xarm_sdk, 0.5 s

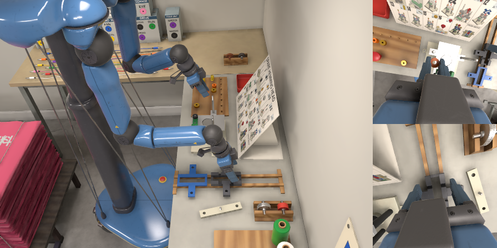R 492 -233 76, 34 0 -94, 0 -100 0, 74. L 382 85 229, 42 1 -91, 2 -100 -1, 21. Base. Camera 453 -1087 1175, -10 71 -69, 99 6 -9
right.set_servo_cartesian([491.9, -232.6, 75.7, 180.0, -19.8, 0.2])
right.set_gripper_position(668)
left.set_servo_cartesian([382.0, 84.9, 229.0, -179.6, -25.0, 1.1])
left.set_gripper_position(194)
base.move(0.0, 0.0, 0.0)

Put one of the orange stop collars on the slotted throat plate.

right.set_servo_cartesian([491.9, -232.7, 75.6, 180.0, -19.8, 0.2])
left.set_servo_cartesian([406.9, -24.3, 231.4, -179.7, -24.9, -12.9])
left.set_gripper_position(105)
base.move(0.2, 0.0, 0.0)
